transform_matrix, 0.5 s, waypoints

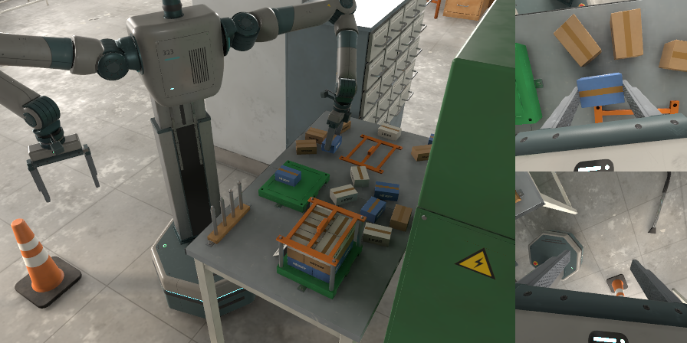R 382 -464 283, 0 0 -100, 0 -100 0, 128. L 263 532 58, -13 -9 -99, -56 83 0, 84. Base. Camera 1507 -358 1070, -73 32 -61, 43 90 -4
right matrix: 1.000 0.001 -0.003 0.382 0.001 -1.000 0.001 -0.464 -0.003 -0.001 -1.000 0.283; gripper: 0.128
left matrix: -0.821 -0.557 -0.128 0.263 -0.550 0.831 -0.086 0.532 0.154 0.000 -0.988 0.058; gripper: 0.084
base: 0.000 0.000 0.000

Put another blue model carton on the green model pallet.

right matrix: 1.000 0.001 -0.001 0.382 0.001 -1.000 0.002 -0.465 -0.001 -0.002 -1.000 0.283
left matrix: -0.355 -0.933 -0.053 0.316 -0.922 0.359 -0.147 0.402 0.156 -0.003 -0.988 0.112; gripper: 0.071
